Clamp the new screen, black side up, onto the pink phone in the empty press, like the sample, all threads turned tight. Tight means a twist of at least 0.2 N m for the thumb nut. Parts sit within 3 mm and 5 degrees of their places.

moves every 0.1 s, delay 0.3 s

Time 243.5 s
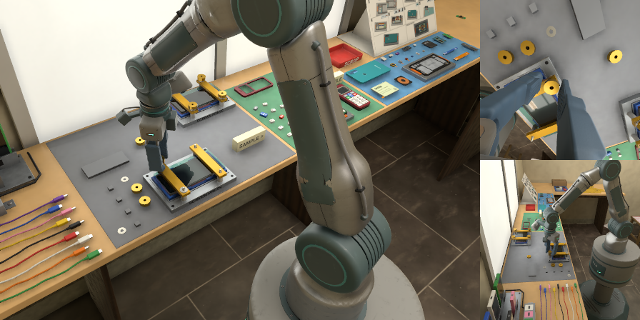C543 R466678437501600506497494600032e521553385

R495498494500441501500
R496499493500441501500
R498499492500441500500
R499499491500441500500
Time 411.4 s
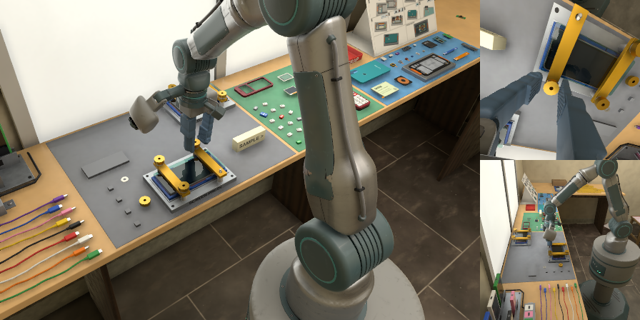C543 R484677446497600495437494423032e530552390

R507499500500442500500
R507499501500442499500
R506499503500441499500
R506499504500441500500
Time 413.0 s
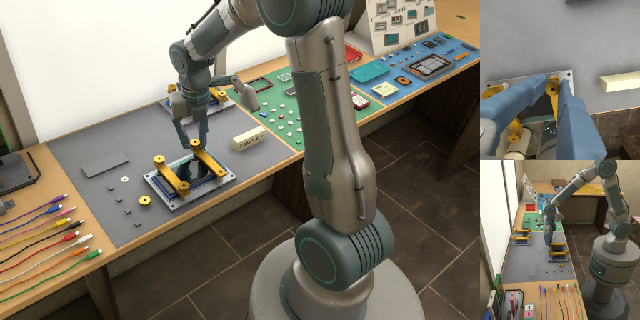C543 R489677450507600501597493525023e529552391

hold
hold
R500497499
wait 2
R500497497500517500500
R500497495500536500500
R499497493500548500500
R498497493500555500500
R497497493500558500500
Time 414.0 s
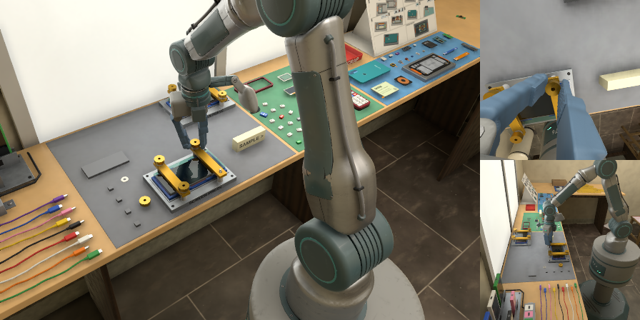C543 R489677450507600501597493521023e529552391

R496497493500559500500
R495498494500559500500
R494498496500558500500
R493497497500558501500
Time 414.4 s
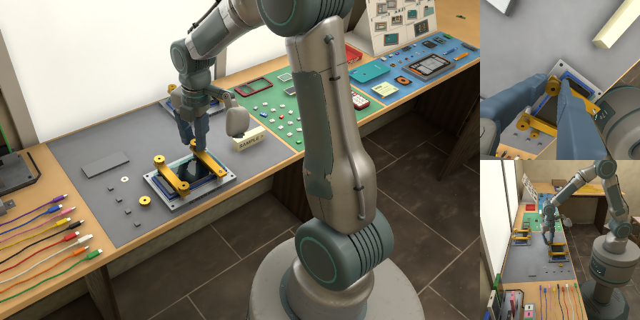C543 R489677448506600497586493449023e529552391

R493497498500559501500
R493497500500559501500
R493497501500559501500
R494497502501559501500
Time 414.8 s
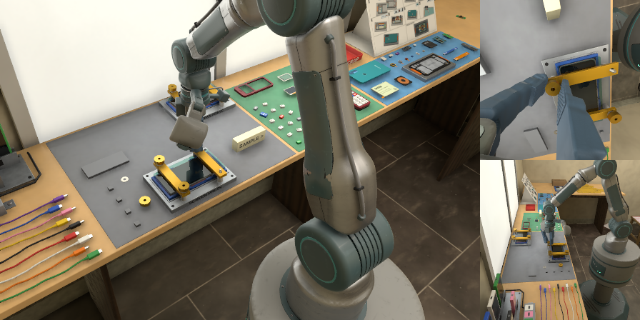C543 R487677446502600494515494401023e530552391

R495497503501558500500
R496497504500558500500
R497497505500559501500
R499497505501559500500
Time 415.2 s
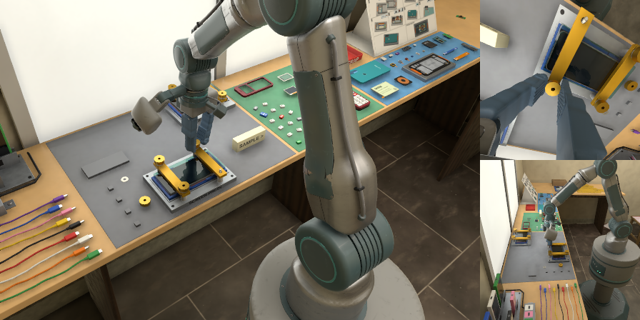C543 R484677447496600496425494434023e530552390

R500497505501559500500
R502497505501559500500
R503497504501559500500
R504497503501559500500
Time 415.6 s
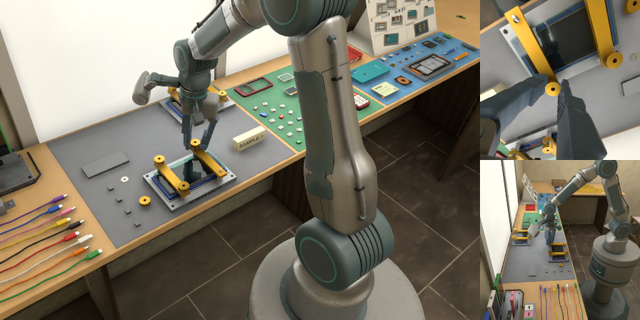C543 R483677449495600500401495516023e530552390

R505497502501559500500
R506497501501559499500
R506497500501557499500
R505497498500551499500
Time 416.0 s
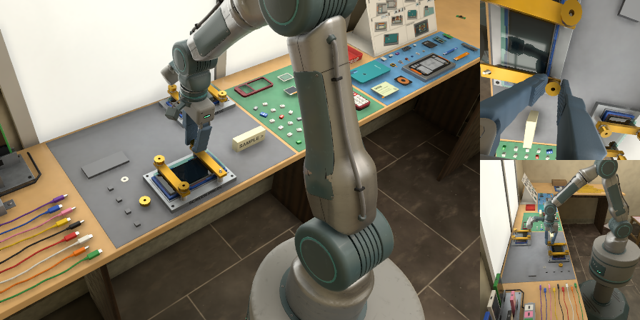C543 R485677452497600505451495587023e530552390

R504498498500542500510
R502497498500525500509
hold
hold
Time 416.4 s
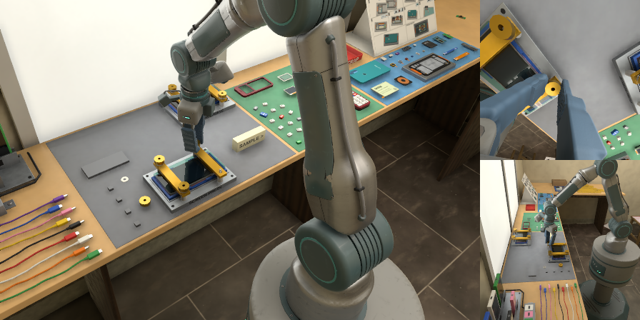C543 R487677452502600505523494597023e530552390

R500499498500496499500
R499499500500482499500
R497499501500466500500
R495500501500452500500
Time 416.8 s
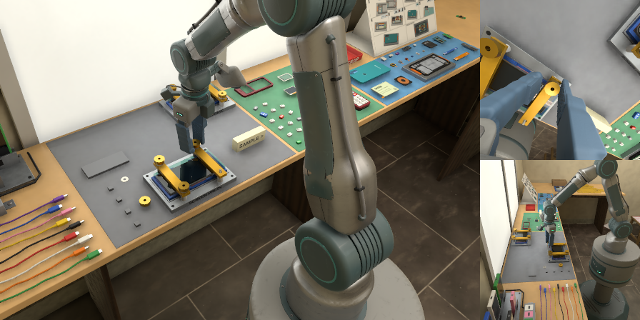C543 R487677452503600505552494585032e530552390

R494499500500444500500
R493499498500442501500
R493499496500441501500
R494499494500441501500
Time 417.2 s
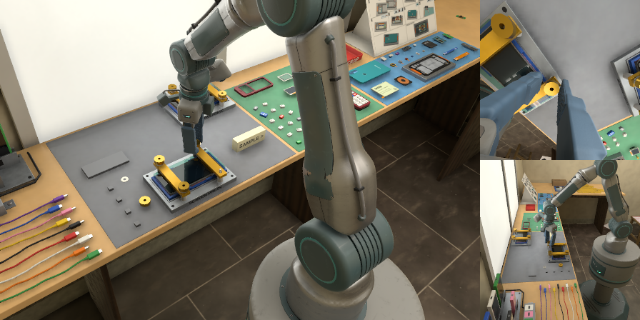C543 R486677453502600506519494598032e529552390

R495498493500441501500
R497498492500441501500
R499499491500441500500
R500499491500442500500
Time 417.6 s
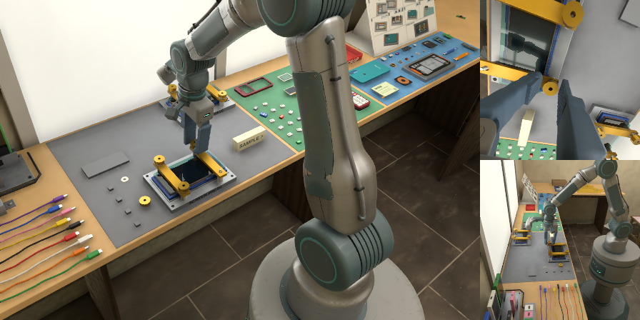C543 R483677452497600504429495570032e530552390

R501499492500442501500
R503498492500441501500
R505498493500441500500
R506499494500441500500
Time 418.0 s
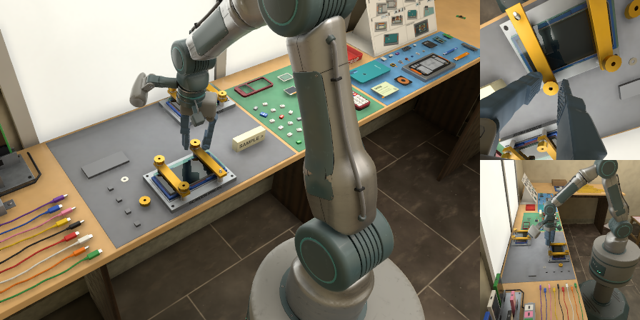C543 R482677448495600500401495489032e530552390

R507499495499441499500
R508499497500441499500
R508499498500441500500
R508499499500442500500
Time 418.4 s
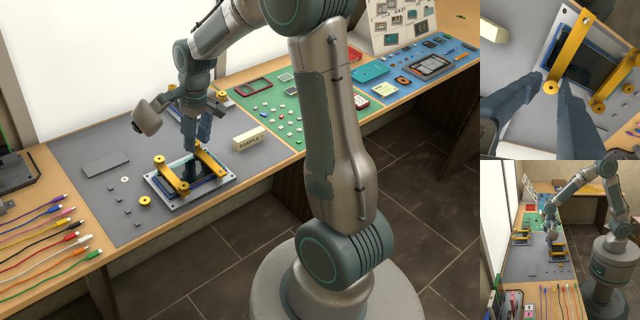C543 R484677446496600496437494423032e530552390

R508499502500442500500
R507499503500441499500
R506499505500441499500
R504498505500442500500
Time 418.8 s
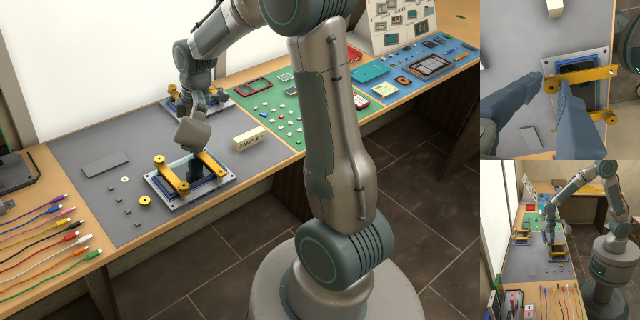C543 R487677445501600494520494402032e530552390

R503498506500443500500
R500498505501449500500
R498499504501458500483
R498499502501475500500
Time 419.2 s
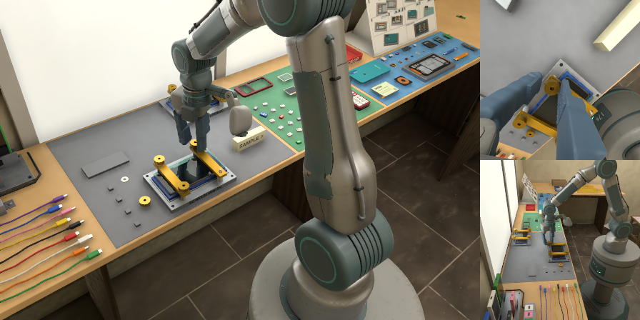C543 R490677448506600497593493464032e530552391

hold
hold
hold
hold
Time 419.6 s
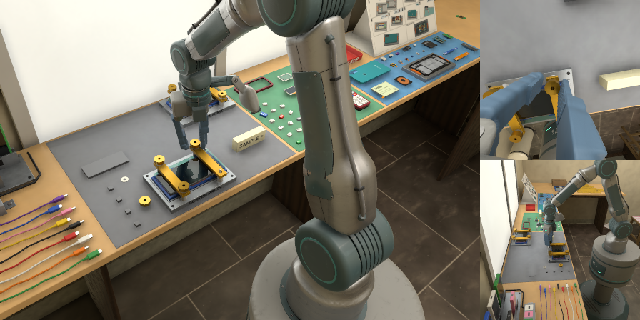C543 R489677450506600501597494524025e529552391

R501499497500518500500
R501499495500536500500
R500499493500548500490
R499499492500555500500
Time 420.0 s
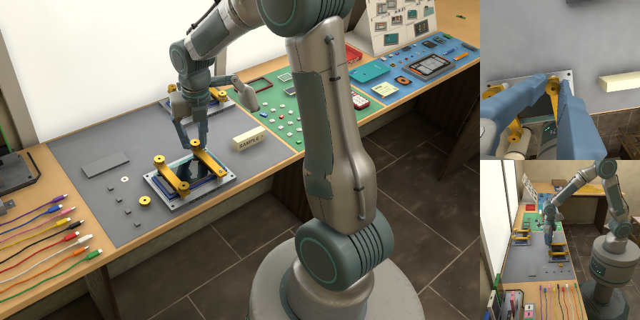C543 R489677450507600501597493524023e529552391

R497499492500558500500
R496499493500558500500
R495499494500559500500
R494499495500559501500
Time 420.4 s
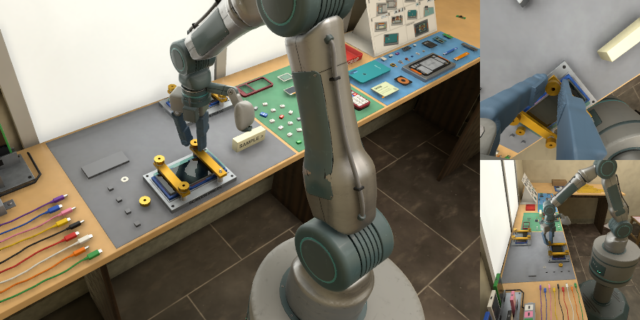C543 R489677448506600497591493459023e529552391

R493499496500558501500
R493498498500558501500
R493498499500559501500
R493498501500559501500
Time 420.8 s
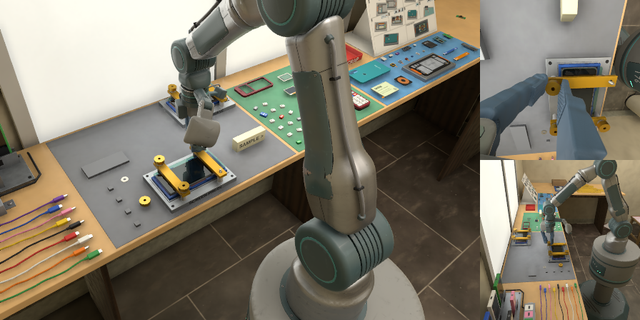C543 R487677446503600494525494403023e530552391

R494498502500559501500
R494498503500559500500
R496498504501558500500
R497498505501558500500
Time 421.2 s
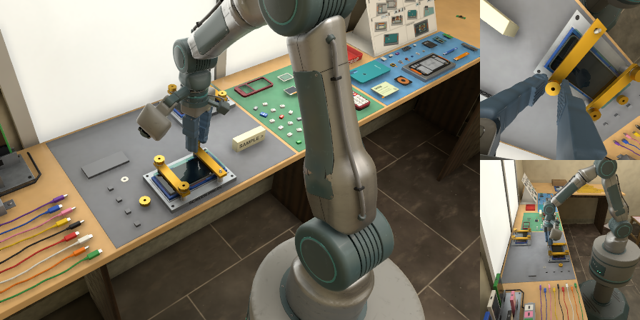C543 R485677446498600494450494413023e530552391

R498498505501559501500
R500498506501559500500
R501498505501559500500
R503498505501559500500
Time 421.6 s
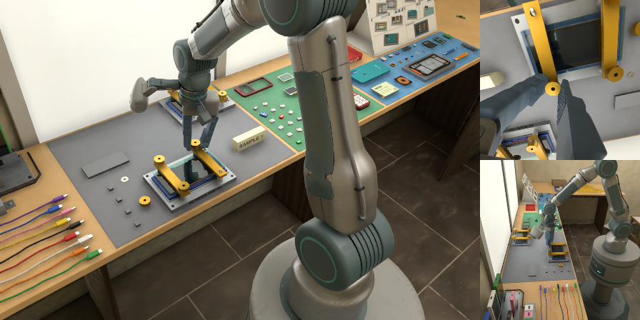C543 R483677449495600499400495494023e530552390

R504498504501559500500
R505498503501559500500
R506498501501559499500
R506498500501557499500
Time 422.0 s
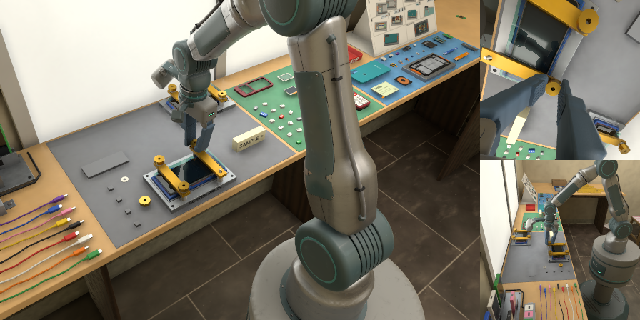C543 R484677451496600504433495574023e530552390

R505498499501551499500
R504498498501542500510
R502498498500525500509
R501498499
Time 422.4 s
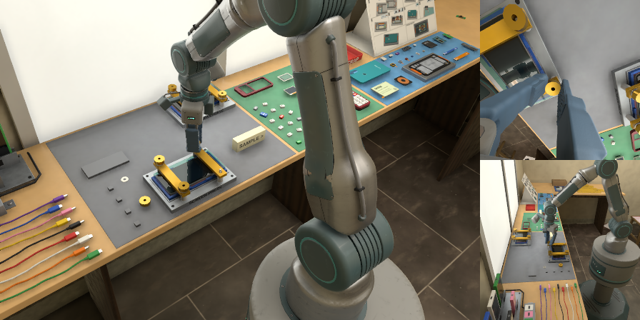C543 R486677452501600505514494599023e530552390

hold
R500499499501496499500
R499499501501482499500
R497499502500466500500
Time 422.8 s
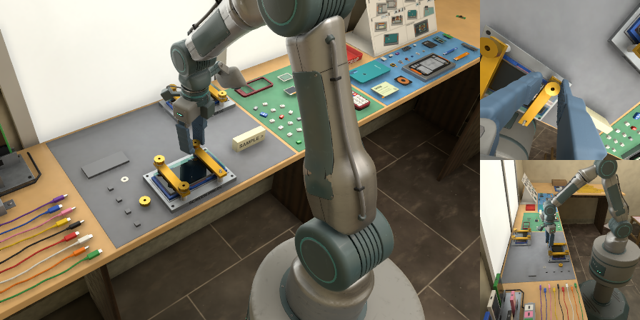C543 R488677452503600504552495585032e530552390

R495499501500453500500
R494499500500445500500
R493498497500442501500
R493498496500441501500
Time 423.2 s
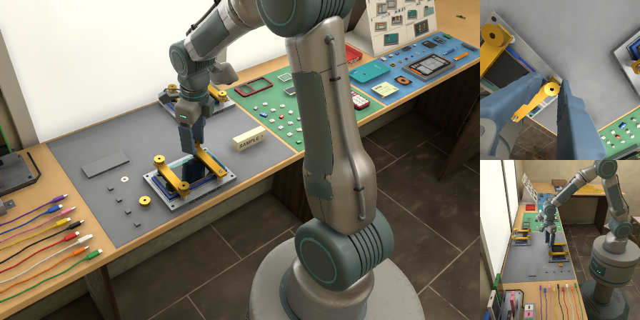C543 R487677453503600506528494596032e529552390

R494498494500441501500
R495499493500441500500
R497499492500441500500
R498499491500441501500
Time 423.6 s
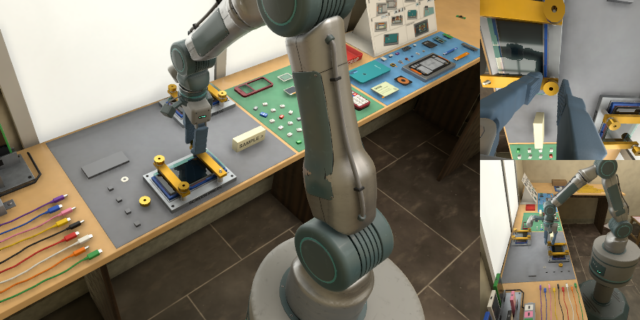C543 R484677452498600505446494584032e530552390

R500498491499441501500
R501498492500441500500
R503499492500442500500
R505499492499442500500
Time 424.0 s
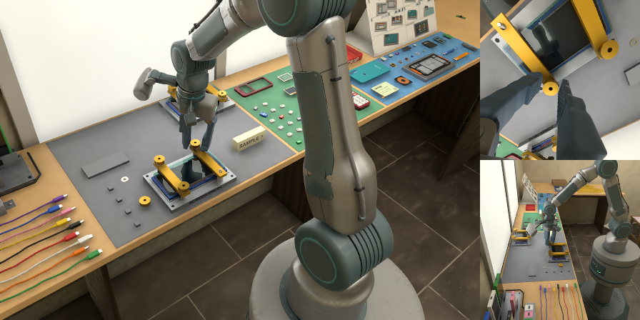C543 R482677450495600502403495522032e530552390

R506499494499441500500
R507499495500441500500
R508499497500441500500
R508498498500441500500
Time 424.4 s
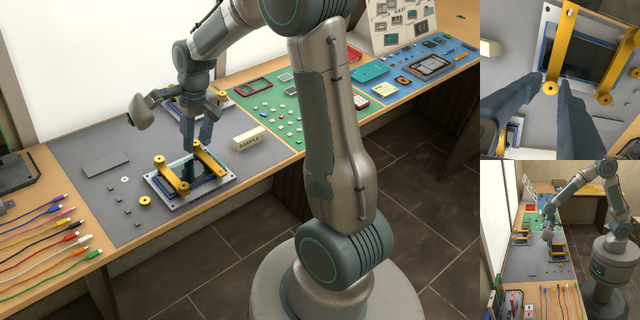C543 R483677447496600497421494439032e530552390

R508499500500442500500
R508499502500442500500
R507499503500441499500
R506499505500441499500
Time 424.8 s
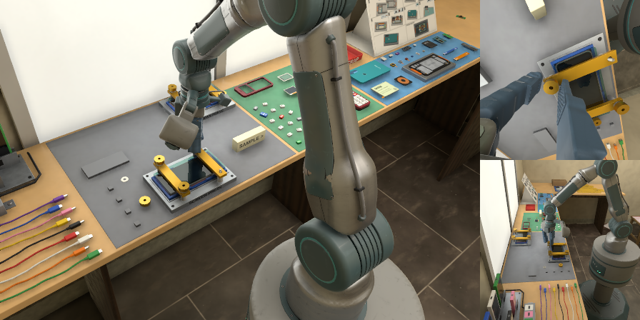C543 R487677445501600494509494401032e530552390

R504499505500441500500
R503498506500443500500
R500498505501449500500
R498499504501458500483
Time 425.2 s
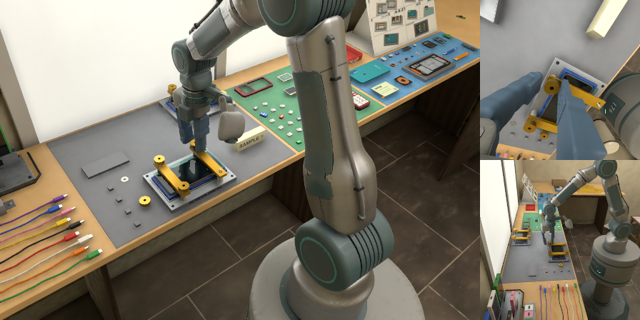C543 R489677447505600496583493444032e530552391

R499499502501476500500
R499499500501492500500
hold
hold
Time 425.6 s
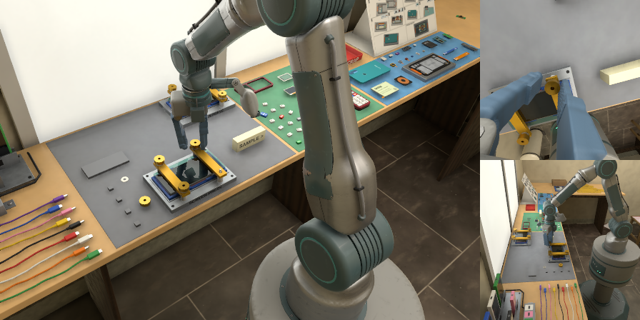C543 R490677450507600500598494517032e529552391

hold
hold
hold
hold
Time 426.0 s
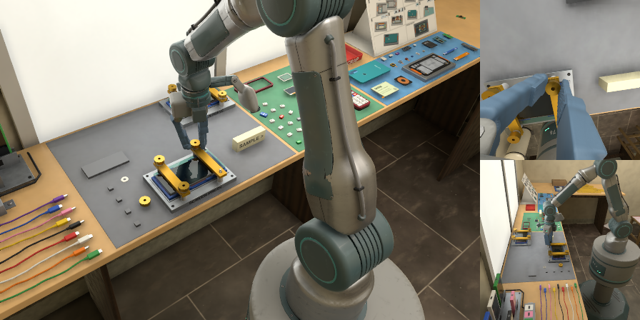C543 R489677450507600502597493524023e529552390

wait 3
R501499496500517500500
R501499494500536500500
R500499493500548500500
R499499492500555500500
R497499492500558500500
R496499492499559500500
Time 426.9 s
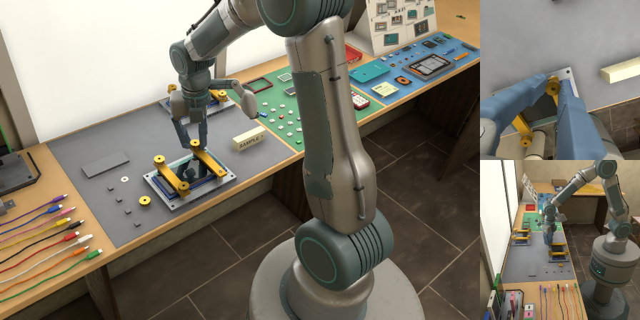C543 R489677449507600500600493498023e529552390

R495499493499559501500
R494499494500558501500
R493499496500558501500
R493499497500559501500
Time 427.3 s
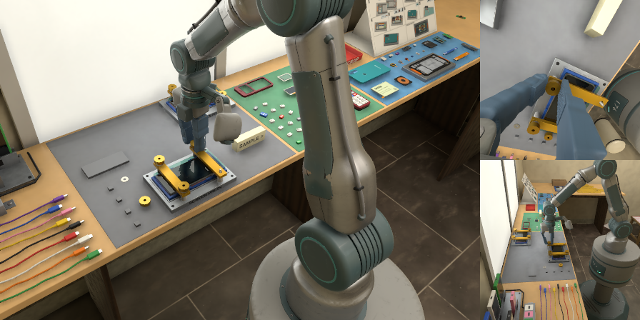C543 R488677447505600496564493424023e529552391

R493499499500559501500
R493499500500558501500
R494499501500559501500
R494499503500559501500
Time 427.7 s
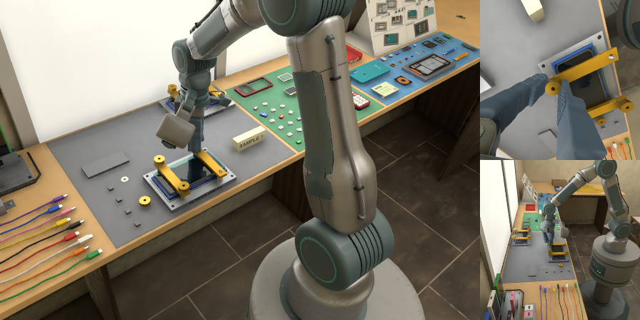C543 R486678446501600494493494400023e530552391

R496499504500559501500
R497499504500558501500
R498499505501558500500
R500499505501559500500
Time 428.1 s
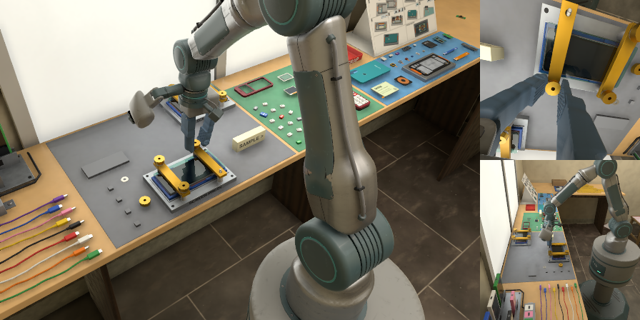C543 R484678448496600497412495452023e530552390

R501499505501559500500
R502499504501559500500
R504498503501559500500
R505498502501559500500
